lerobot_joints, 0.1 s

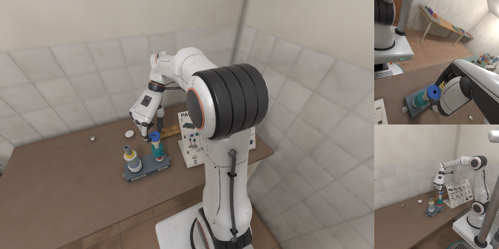R joints 2 11 99 -8 114 -168, 473 85 231, 0 0 -100, -56 83 0, 26, tips 20 34 176, 21 99 178, 9 64 89, -14 61 79, -31 59 72. Torso joints 519. Base. Camera 16 125 737, 64 -28 -71, -40 -92 0
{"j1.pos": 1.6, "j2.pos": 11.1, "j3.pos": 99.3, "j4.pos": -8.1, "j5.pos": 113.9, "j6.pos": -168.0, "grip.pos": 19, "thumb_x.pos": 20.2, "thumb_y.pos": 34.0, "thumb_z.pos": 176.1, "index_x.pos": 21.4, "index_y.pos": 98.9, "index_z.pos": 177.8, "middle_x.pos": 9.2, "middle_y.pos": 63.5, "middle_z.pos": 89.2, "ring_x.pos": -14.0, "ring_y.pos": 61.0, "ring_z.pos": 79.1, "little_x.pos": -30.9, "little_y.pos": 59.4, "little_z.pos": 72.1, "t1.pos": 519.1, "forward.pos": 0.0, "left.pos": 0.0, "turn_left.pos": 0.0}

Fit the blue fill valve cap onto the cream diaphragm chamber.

{"j1.pos": 1.4, "j2.pos": 11.4, "j3.pos": 99.7, "j4.pos": -8.0, "j5.pos": 113.0, "j6.pos": -167.4, "grip.pos": 8, "thumb_x.pos": 22.2, "thumb_y.pos": 44.0, "thumb_z.pos": 174.1, "index_x.pos": 22.5, "index_y.pos": 89.1, "index_z.pos": 175.9, "middle_x.pos": 9.2, "middle_y.pos": 62.9, "middle_z.pos": 89.5, "ring_x.pos": -14.3, "ring_y.pos": 60.7, "ring_z.pos": 79.1, "little_x.pos": -30.3, "little_y.pos": 59.3, "little_z.pos": 72.1, "t1.pos": 519.1, "forward.pos": 0.0, "left.pos": 0.0, "turn_left.pos": 0.0}
